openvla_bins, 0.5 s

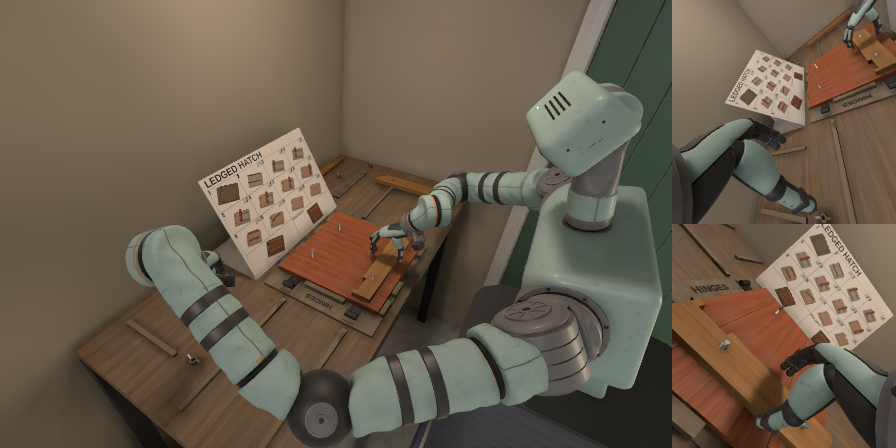R 138 82 970, -1 79 62, -85 -33 41, 62, tips 12 2 105, 18 77 106, 4 76 105. L -226 124 665, -1 80 61, 6 61 -79, 74, tips 12 4 104, 18 -82 105, 3 -83 105. Base. Camera 713, 1 -80 -60

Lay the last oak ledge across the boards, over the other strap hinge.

154 77 182 126 182 170 200 128 128 128 128 128 128 128 128 128 128 128 128 128 128 128 235 128 128 128 128 128 128 128 128 128 128 128 128
